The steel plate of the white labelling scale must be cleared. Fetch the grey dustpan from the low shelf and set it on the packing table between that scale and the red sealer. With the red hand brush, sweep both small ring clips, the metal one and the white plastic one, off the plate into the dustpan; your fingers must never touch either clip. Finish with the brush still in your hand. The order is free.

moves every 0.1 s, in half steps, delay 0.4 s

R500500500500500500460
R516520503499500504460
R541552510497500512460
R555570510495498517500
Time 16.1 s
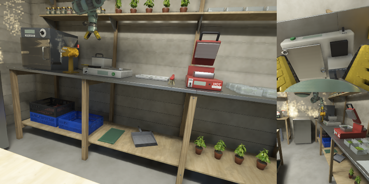C511 R396458556499600500404499528087e385411518

R553568510499498518500
R550564507503500518460
R553564505508502517500e548542514
R553566503510502515500e557556506
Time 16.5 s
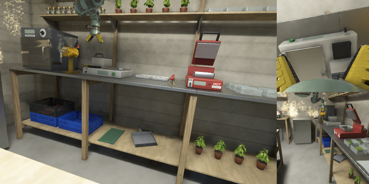C511 R401465557494600497404495528087e388413520

R557568498512502516500e566564495
R558570494516502517500e570564483
R560572489520504516500e571562471
R560572480525508514500e566556455
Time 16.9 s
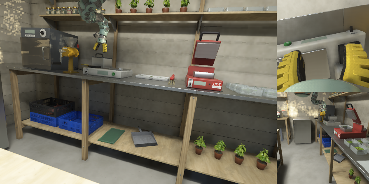C511 R413480559480598500406481528059e398422527

R563568471529510509500e555546449
R560562459532512503500
R555556448532516497500
R551544434532518491500
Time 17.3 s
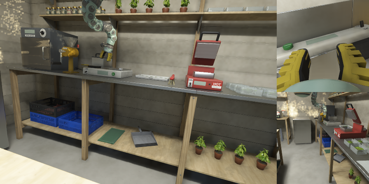C511 R425496558468594513410466527046e413436524

R544530423529520486500
R534516412524522484500
R524504405518522482500
R515492400512522481500
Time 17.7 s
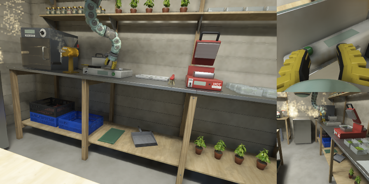C511 R437510548469587537414457528046e422444512

R504486409508520486500
R501490446
R505496485501504496500
R503500503
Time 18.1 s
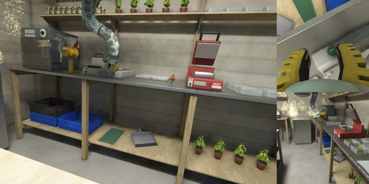C511 R445512528487583555414463535046e421445494

hold
hold
hold
R500502500
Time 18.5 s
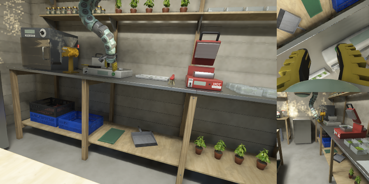C511 R445510518495582557415467541046e416442486

R500508500e501508502
R500516500e499516502
R500522500e500524500
R500530500e500532500
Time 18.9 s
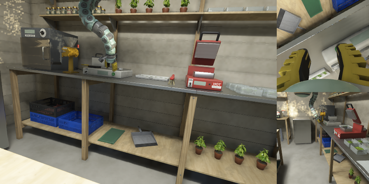C511 R445511519495582557415467541046e416442486

R500538500e500538500
R500544500e502542501
R500548500e506544502
R500546500e504542501
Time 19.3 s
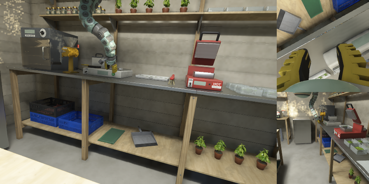C511 R445515519495582557415466541046e416445486

R500540500e502540501
R500538500e500538500
R500538500e500540500
R500540500e500540500
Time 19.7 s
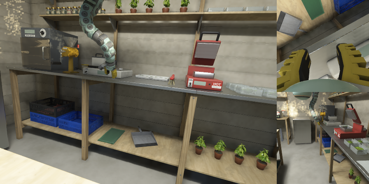C511 R445525519495582558415466541046e417454487

R500538500e500540500
R500536500e498538499
R500540500e500540500
R500540500e500540500
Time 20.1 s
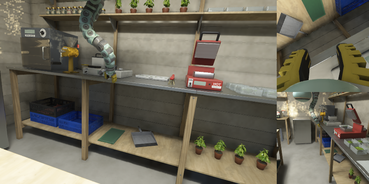C511 R445534519495582557415467541046e417463487

R500538500e500540500
R500538500e498538499
R501542498e500542500
R501544498e502544501
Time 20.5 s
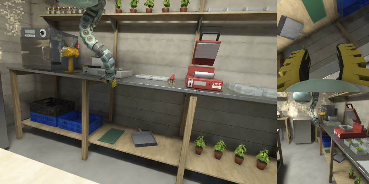C511 R445542519495582557415466541046e417471487

R500542500e500542500
R499538502e500540500
R500538500e500538500
R500538500e500538500
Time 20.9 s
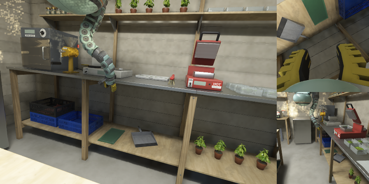C511 R445551519495582557415466541046e417480487

R500536500e500538500
R500536500e498538499
R500542500e500542500
R500544500e502544501
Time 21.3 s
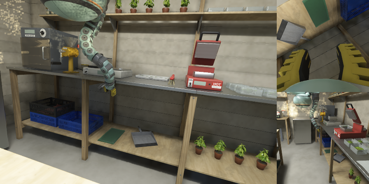C511 R445560519495582557415467541046e417489487

R500542500e502542501
R500540500e500540500
R500538500e498538499
R500538500e500540500
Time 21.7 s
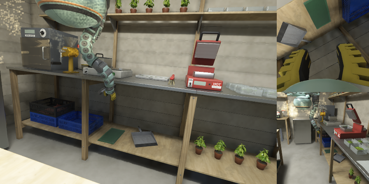C511 R445569519495582557415466541046e417498487

R500540500e500540500
R500540500e500540500
R500540500e500540500
R500538500e500540500
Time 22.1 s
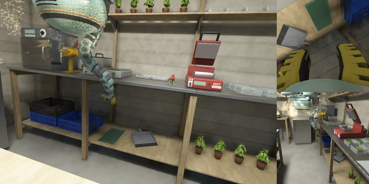C511 R445578519495582557415467541046e417507487

R500534500e499538498
R500526500e495534496
R500520500e496524499
R500512500e500514500
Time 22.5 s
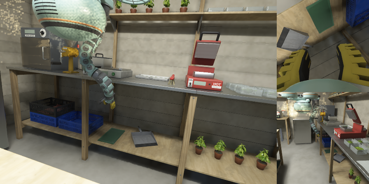C511 R445587519495582557415466541046e417516487

hold
hold
hold
R500502500
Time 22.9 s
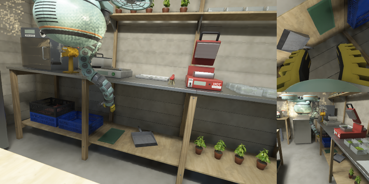C511 R445592519495582557415467541046e416523486

hold
hold
hold
hold
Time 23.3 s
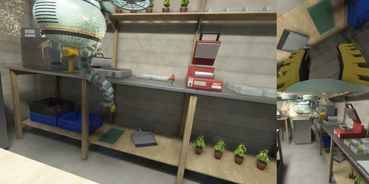C511 R445592519495582557415466541046e416523486

hold
R500504500
R500510500e500510500
R500516500e500518500
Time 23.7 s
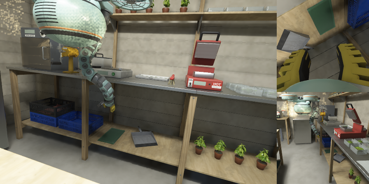C511 R445592519495582557415467541046e416523486

R500522500e500524500
R500530500e500532500
R500538500e500540500
R501546498e502544501
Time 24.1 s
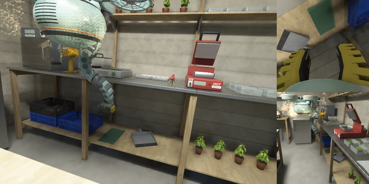C511 R445593519495582557415467541046e416524486

R500552500e506546502
R500548500e504544501
R500542500e502542501
R500540500e500540500
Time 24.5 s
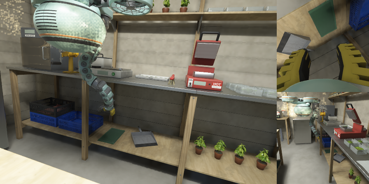C511 R445601519495582557415466541046e416531486

R500540500e500540500
R500540500e500540500
R500538500e500540500
R500540500e500540500
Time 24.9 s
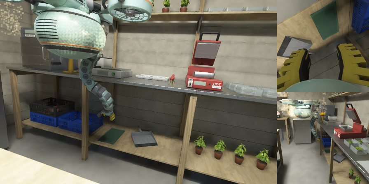C511 R445611519495582557415466541046e417540487

R500540500e500540500
R500538500e500540500
R500538500e500540500
R500542500e500542500
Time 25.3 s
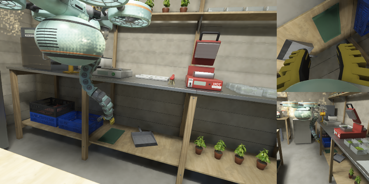C511 R445620519495582557415466541046e417549487

R500542500e500542500
R500538500e500540500
R500538500e500538500
R500542500e502540501
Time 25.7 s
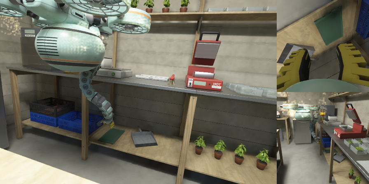C511 R445629519495582557415466541046e417558487

R500542500e502540501
R500538500e500538500
R500536500e498538499
R498540499e500540500
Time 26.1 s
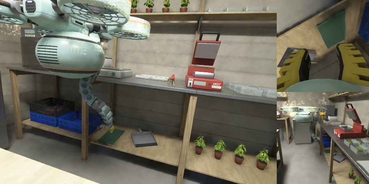C511 R445638519495582557415466541046e417567487

R498538499e500540500
R500536500e498538499
R500540500e500540500
R500540500e502540501
